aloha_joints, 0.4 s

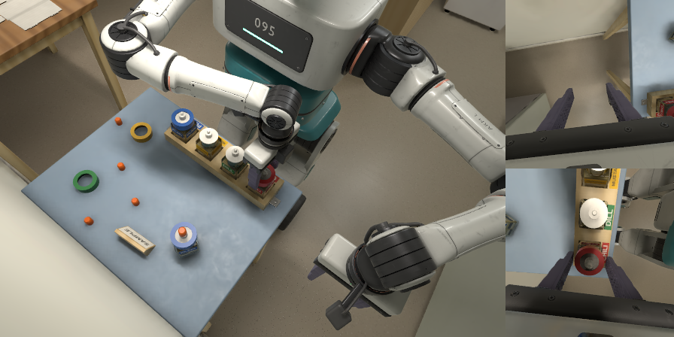R joints 89 -11 -90 97 -91 91 22, 273 129 103, 0 0 -100, -100 6 0, 67. L joints 97 72 -85 105 -85 100 -147, 420 385 179, 0 0 -100, 0 -100 0, 68. Torso joints 342. Base. Camera 608 272 800, -42 -22 -88, -60 79 9
[1.689, 1.261, -1.487, 1.828, -1.481, 1.750, -2.565, 0.53, 1.551, -0.199, -1.572, 1.695, -1.587, 1.580, 0.380, 0.53, 0.342, 0.000, 0.000, 0.000]

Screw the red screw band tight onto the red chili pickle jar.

[1.689, 1.261, -1.487, 1.828, -1.481, 1.750, -2.565, 0.53, 1.560, -0.195, -1.579, 1.700, -1.582, 1.567, -0.502, 0.53, 0.342, 0.000, 0.000, 0.000]
